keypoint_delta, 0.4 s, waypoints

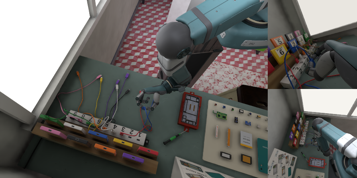R 94 717 258, -37 42 -83, -93 -15 34, 4, tips 19 33 106, 18 60 109, 7 45 64. Base. Camera 1599, 7 89 45, 100 -7 0

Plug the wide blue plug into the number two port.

R501500499495499502503500499t501504498i501496498m500499500 B538500500
